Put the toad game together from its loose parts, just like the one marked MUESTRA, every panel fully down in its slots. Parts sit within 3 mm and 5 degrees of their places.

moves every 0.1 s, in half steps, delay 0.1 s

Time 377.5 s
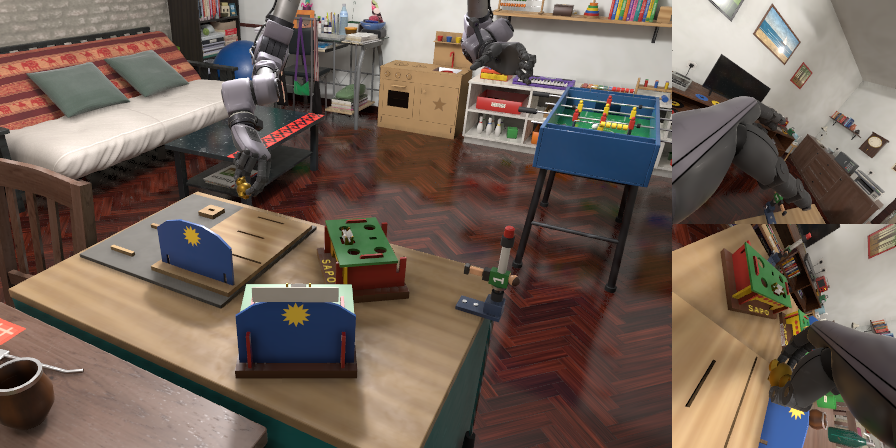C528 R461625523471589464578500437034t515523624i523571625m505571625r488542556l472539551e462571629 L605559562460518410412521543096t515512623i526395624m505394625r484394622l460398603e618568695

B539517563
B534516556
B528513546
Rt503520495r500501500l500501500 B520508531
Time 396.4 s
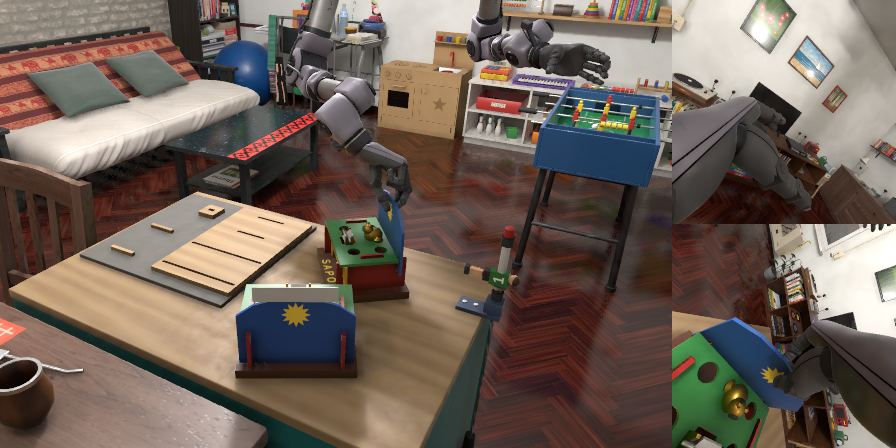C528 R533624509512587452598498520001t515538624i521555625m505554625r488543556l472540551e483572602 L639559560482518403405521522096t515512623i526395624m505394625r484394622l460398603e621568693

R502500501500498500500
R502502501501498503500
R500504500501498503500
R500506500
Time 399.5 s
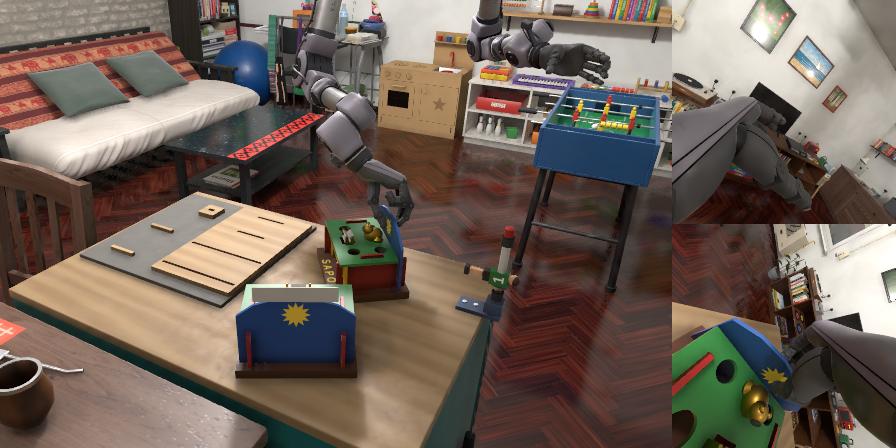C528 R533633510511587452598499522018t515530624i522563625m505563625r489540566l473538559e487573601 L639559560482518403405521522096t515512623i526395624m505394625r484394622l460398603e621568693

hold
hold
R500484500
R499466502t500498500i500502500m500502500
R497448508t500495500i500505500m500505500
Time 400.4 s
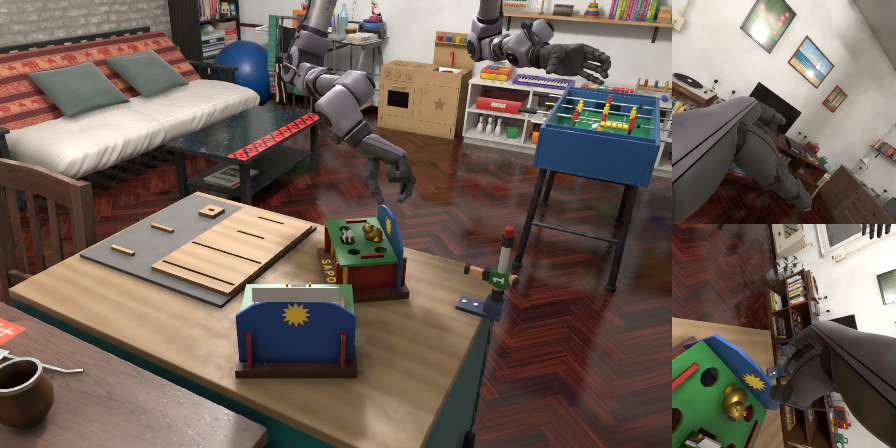C528 R532619514511587452598499522033t515523624i523571625m505571625r489540566l473538560e479571606 L639559560482518403405521522096t515512623i526395624m505394625r484394622l460398603e621568693

R485470568
R487482554
R491488542
R497494522
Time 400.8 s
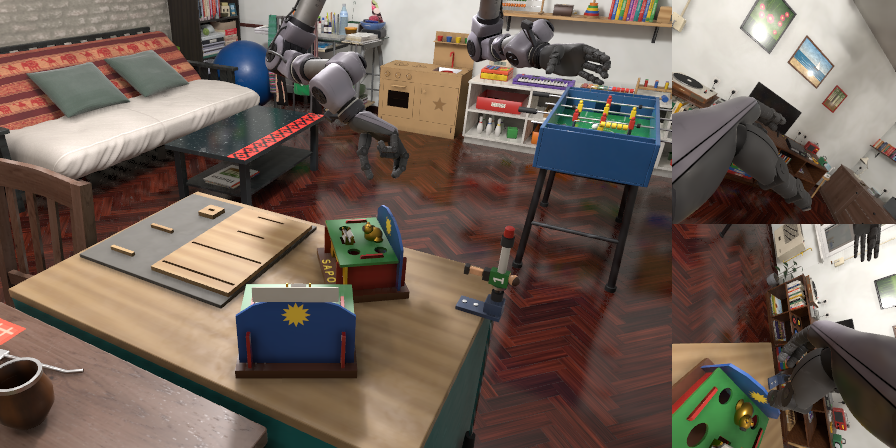C528 R528612530511587452598499522045t515517624i523577625m505577625r489540566l473538560e467566619 L639559560482518403405521522096t515512623i526395624m505394625r484394622l460398603e621568693

hold
hold
hold
hold
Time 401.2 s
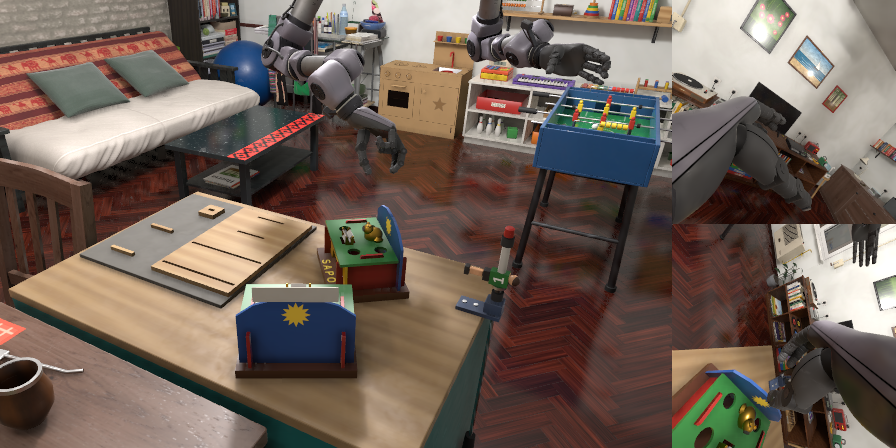C528 R528611531511587452598499522045t515517624i523577625m505577625r489540566l473538560e466566620 L639559560482518403405521522096t515512623i526395624m505394625r484394622l460398603e621568693

hold
hold
hold
hold
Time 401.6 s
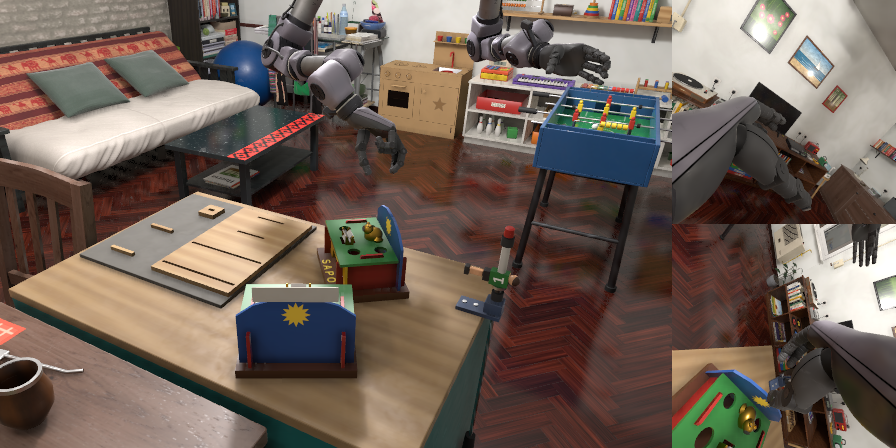C528 R528611531511587452598499522045t515517624i523577625m505577625r489540566l473538560e466566620 L639559560482518403405521522096t515512623i526395624m505394625r484394622l460398603e621568693

hold
hold
hold
hold
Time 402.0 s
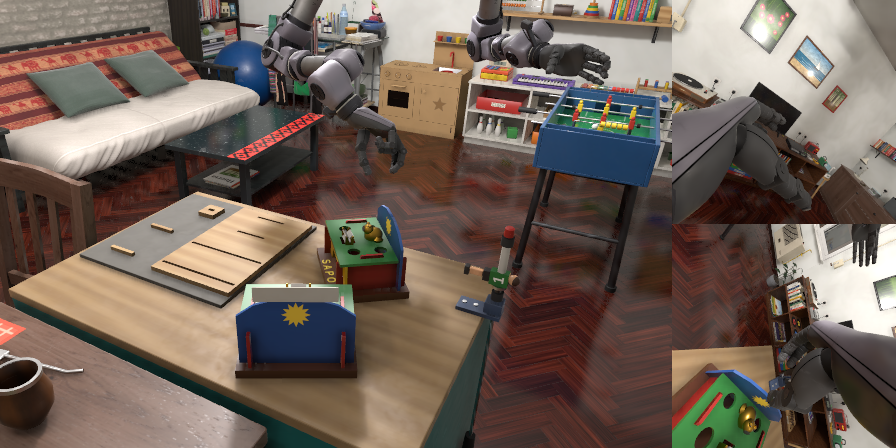C528 R528611531511587452598499522045t515517624i523577625m505577625r489540566l473538560e466566620 L639559560482518403405521522096t515512623i526395624m505394625r484394622l460398603e621568693

done
